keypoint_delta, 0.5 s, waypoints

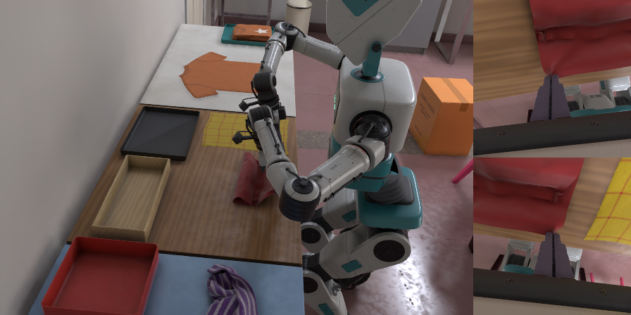R 195 895 1321, 29 96 -7, 10 4 99, 1. L 173 895 1112, 28 96 0, 10 -3 99, 1. Base. Camera 964, 3 58 82, 100 -5 0

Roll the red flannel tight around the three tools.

R422473513516494498516494490 L421473498517494500519494508 B500500500
